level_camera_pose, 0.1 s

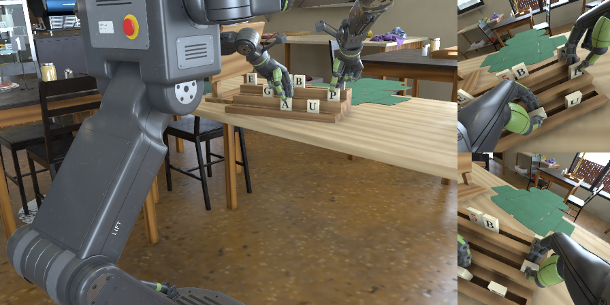R 322 251 1362, -30 94 17, 51 1 86, 16, tips 15 31 125, 24 63 125, 7 62 126, -10 40 66, -21 39 60. L 172 279 1385, 29 94 -17, -51 0 -86, 15, tips 15 -32 124, 24 -63 126, 6 -61 126, -10 -40 66, -21 -39 60. Base. Camera 1127, -1 32 95, 100 4 0
R581563590470594517551501586016t500500500i500500500m500500500r500500500l500500500 L543570596529594483449500414015t500500500i500500500m500500500r500500500l500500500 B500500500

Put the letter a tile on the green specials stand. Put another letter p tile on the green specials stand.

R580565591470594517551501586008t500505500i500495500m500495500 L543571596529594483449500414008t500496500i500506500m500506500r500500499
